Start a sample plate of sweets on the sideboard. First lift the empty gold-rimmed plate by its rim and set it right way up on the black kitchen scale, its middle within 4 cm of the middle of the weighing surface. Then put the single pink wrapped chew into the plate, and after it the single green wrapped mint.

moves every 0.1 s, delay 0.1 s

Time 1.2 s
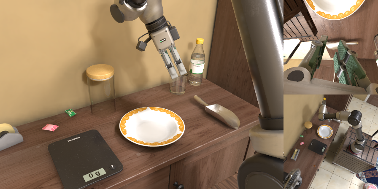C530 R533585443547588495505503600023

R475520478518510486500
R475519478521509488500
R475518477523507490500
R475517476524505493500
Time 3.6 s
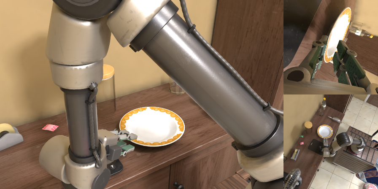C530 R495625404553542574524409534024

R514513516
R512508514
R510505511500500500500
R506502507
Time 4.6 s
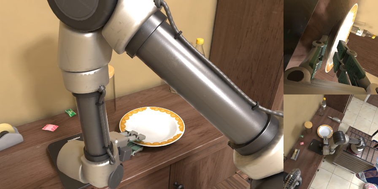C530 R500630411553541574523409533024

hold
hold
R501498500500500500476
hold
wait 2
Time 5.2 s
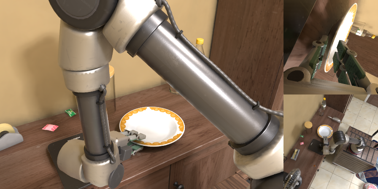C530 R501630411553541574523409533024

hold
hold
hold
R501496499500500500500
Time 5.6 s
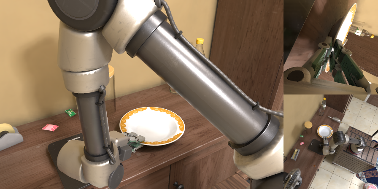C530 R501629411553539575522408532007

R501489499502500500500
R500482498503500499500
R498476497504500497500
R489473493505500497500
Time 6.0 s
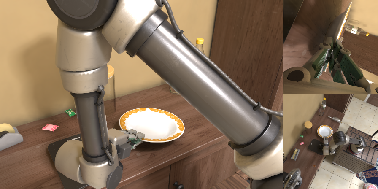C530 R500623410554534577519406528004

R477474486506500496500
R467480481505500497500
R462488478
R459495477
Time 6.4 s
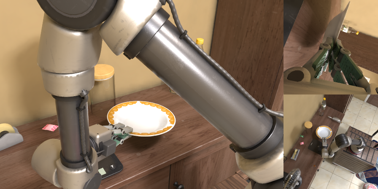C530 R487615404556528578516404523003

R459497476
R459498476
R459498476
R459499477
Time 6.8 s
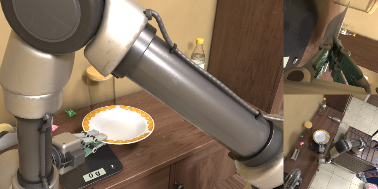C530 R469615394556527578516404523003

R459499477
R461501477
R462503478
R469508482
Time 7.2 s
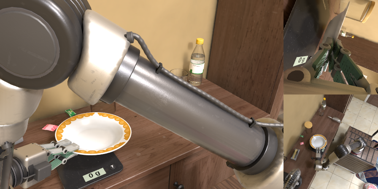C530 R451616385556528578516404523003

R480513488
R490514494
R497512498
R500509500
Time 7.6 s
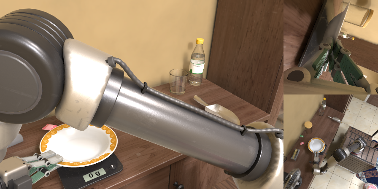C530 R445622382556527579516404522003

R502508500
R501505500
hold
R501500500
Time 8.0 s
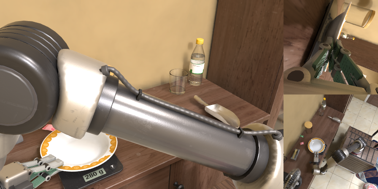C530 R445625382556526579515403521003

hold
R501498500500500500500
hold
hold
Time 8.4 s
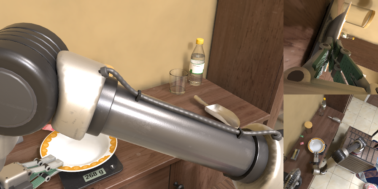C530 R445625382556525579514403521003

hold
hold
R501498500500500501518
hold
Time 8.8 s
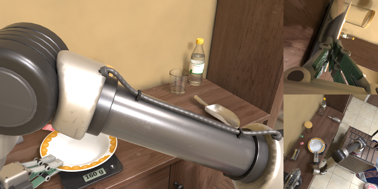C530 R445625382556525579515403521003

hold
hold
hold
hold
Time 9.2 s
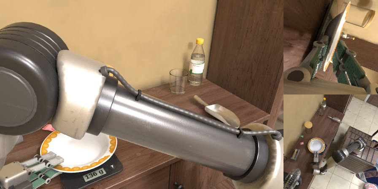C530 R445625382556526579515403521024

R500498496499500500500
R496496491498500501500
R491492484
R487487478
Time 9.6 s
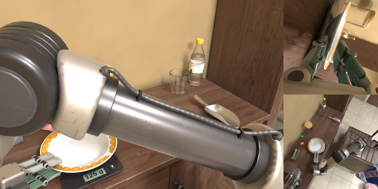C530 R443624379556528578516404523024

R487484478
R491482484
R495484492
R499490497
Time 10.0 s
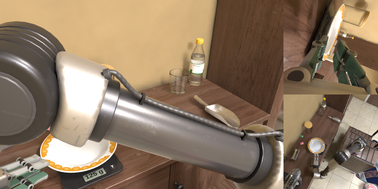C530 R438618372555528578516404523024

hold
hold
R501493506497499501530
R499487514493499503500
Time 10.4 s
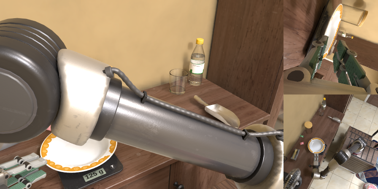C530 R437617372555528578516404523024

R497482525488498506500
R495483534483496509500
R494486541479495511500
R493490542477495511500
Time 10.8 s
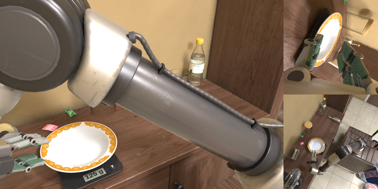C530 R435611386547552571525415546054

R492494542476495511500
R493496541476495512500
R493498540477495512500
R493500539477495512500
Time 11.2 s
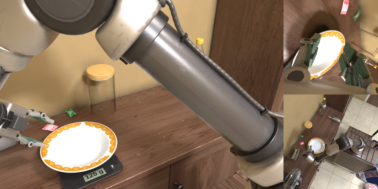C530 R433610401533577554533437570054

R493503540476495512500
R493504542476495512500
R492507543477495512500
R492512544478495512500
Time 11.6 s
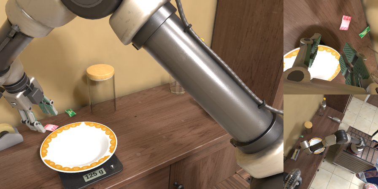C530 R429612419515596526536471588054

R493517543481495510500
R494521540485496508500
R496520529491498504500
R498516518
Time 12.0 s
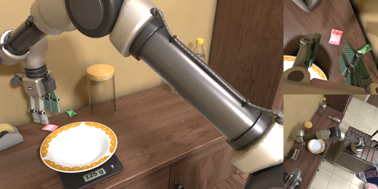C530 R426620436501600501533499594054

R499508507
R501502502
hold
hold
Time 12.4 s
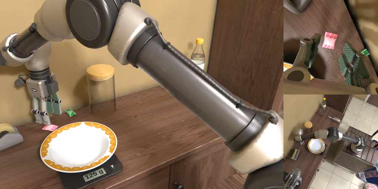C530 R426624440501600500533500594054

R501498499
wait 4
R500504498500498501500
R499511497500497501500
R500517498500497500500
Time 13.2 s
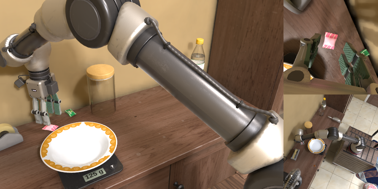C530 R426625439500600500532500595054

R501518499500497500500
R501515500
R501511499
R501504500
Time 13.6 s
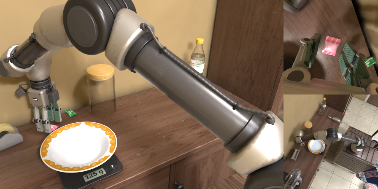C530 R425632439500600500528500596054

hold
hold
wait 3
R502498500
hold
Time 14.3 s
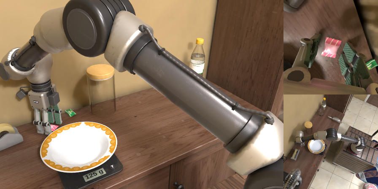C530 R425634439500600500528500596054

hold
R501498500
hold
R501498500500500500477
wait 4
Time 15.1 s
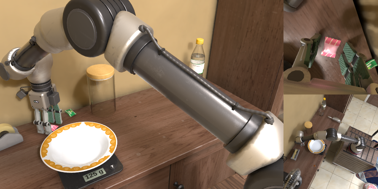C530 R425634439500600500528500596054

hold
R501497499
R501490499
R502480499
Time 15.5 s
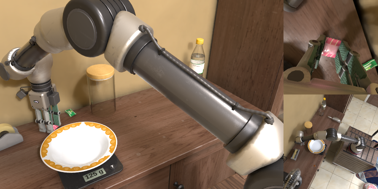C530 R425634439500600500528500596033

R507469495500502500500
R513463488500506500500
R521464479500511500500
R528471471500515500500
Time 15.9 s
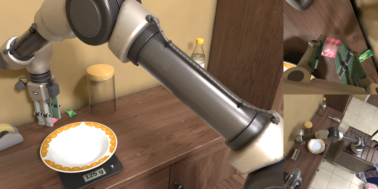C530 R427623437500600500532500595034

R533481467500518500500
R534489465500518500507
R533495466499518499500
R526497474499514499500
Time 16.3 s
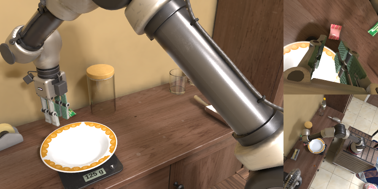C530 R439615423499600501554499584031

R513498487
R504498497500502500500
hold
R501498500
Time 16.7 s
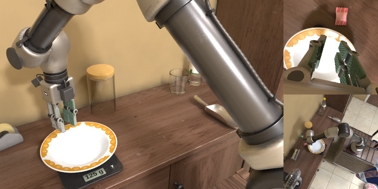C530 R446615417500600501564499577031

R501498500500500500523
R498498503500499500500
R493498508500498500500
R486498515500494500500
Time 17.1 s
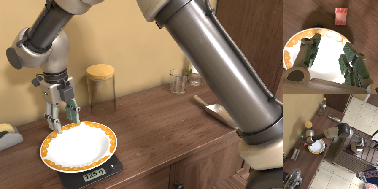C530 R445615418500600501564499577054

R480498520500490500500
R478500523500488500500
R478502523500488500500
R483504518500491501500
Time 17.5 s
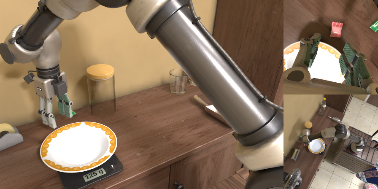C530 R437615425500600500554499584054

R489507511500494501500
R495505505
R499501502500499500500
hold
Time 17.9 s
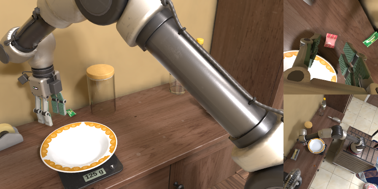C530 R432618431500600500545500589054

hold
R501505499
R501512499500499501500
R501520499500498500500
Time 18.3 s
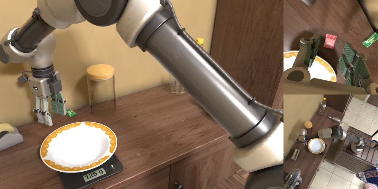C530 R432619431500600500545500589054

R502523499500497500500
R501524499
R501522500
R501516500500499501500
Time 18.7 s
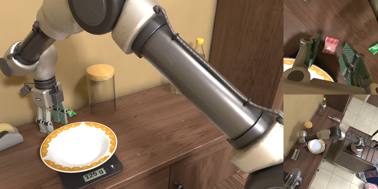C530 R432629431500600500542500591054

R501510500
R501503500
hold
hold
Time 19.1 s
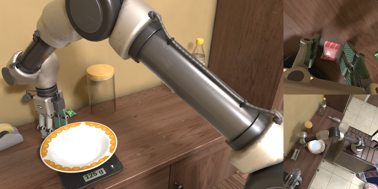C530 R432634431500600500541500591054

R502498499500500500477
hold
R501498500
hold
hold
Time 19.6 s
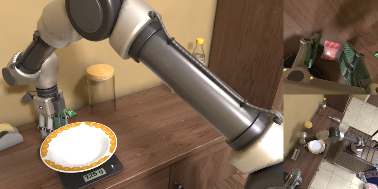C530 R432634431500600500541500591054

hold
hold
hold
R501497499
R501490499
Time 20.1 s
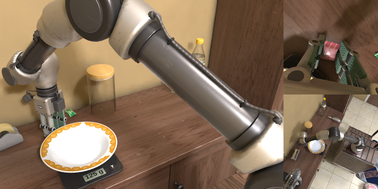C530 R432634431500600500541500591033

R501479500
R501465500
R502456500
R503452498
